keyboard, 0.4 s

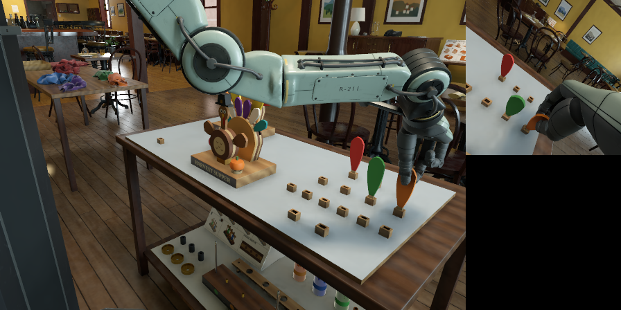R 392 301 631, 0 100 0, 76 0 65, 1, tips 20 46 148, 30 67 150, 9 65 150, -13 49 77. Base. Camera 420, 0 38 93, 100 -1 0

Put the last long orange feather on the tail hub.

> r27 w2 x1 thumb 0 3 0 index -1 -3 -2 middle 0 -2 -1 ring 0 0 -2
